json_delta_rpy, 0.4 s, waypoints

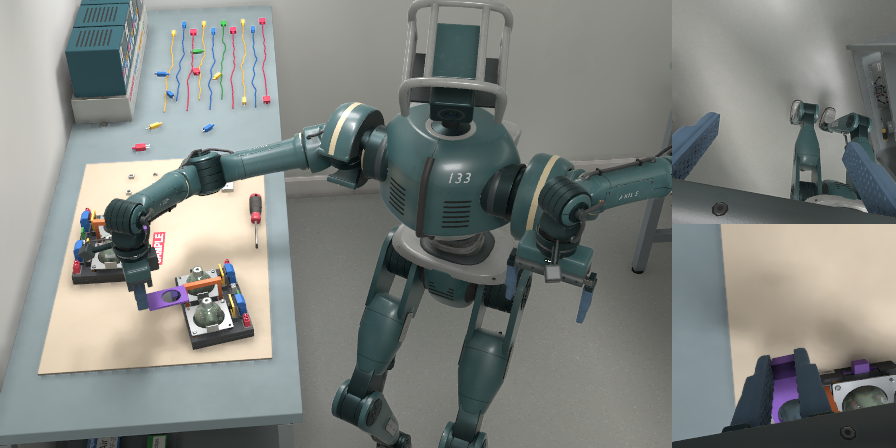R 512 -445 118, 0 0 -100, -66 -75 0, 19. L 366 316 323, 0 0 -100, 0 -100 0, 110. Base. Camera 1486 542 1339, -69 -38 -61, -48 88 -1

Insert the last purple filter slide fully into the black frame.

{"right": {"position": {"x": 6.0, "y": 5.5, "z": -0.3}, "rotation": {"roll": 0.0, "pitch": 0.0, "yaw": -2.5}, "grip": 0.10}, "left": {"position": {"x": 0.0, "y": -0.1, "z": 0.0}}, "base": {"forward": -0.1, "left": 0.4, "turn_left": 0.1}}
